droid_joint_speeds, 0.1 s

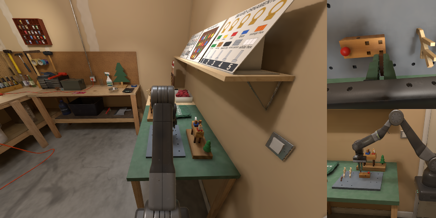R joints 1 50 67 0 63 86, 657 -78 84, 0 0 -100, 100 4 0, 7. Torso joints 483. Base. Camera -76 -2 693, 88 -2 -47, -2 -100 0

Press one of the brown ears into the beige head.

[0.00, 0.04, 0.02, 0.00, -0.06, 0.00, 1.00, 0.000, 0.000, 0.000, 0.00]
